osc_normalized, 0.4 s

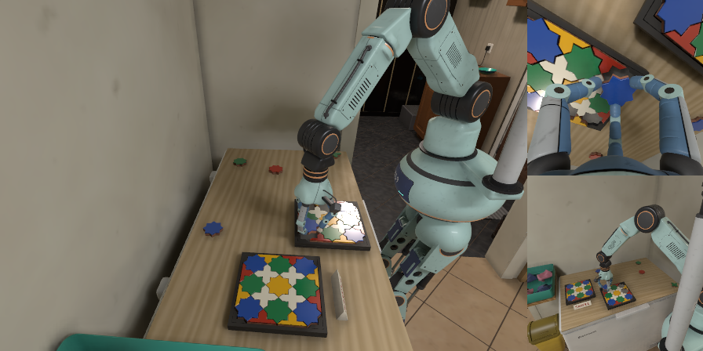R 443 301 65, 0 0 -100, 100 -2 0, 46, tips 0 -30 146, 27 16 146, -26 16 146. Base. Camera 517 914 591, 7 -85 -52, -100 -8 -1

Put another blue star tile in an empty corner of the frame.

[-0.002, 0.019, -0.029, 0.000, 0.000, 0.000, 0.56, 0.000, 0.000, 0.000, -0.001, -0.010, -0.003, -0.008, -0.002, 0.007, 0.000, 0.000, 0.000]
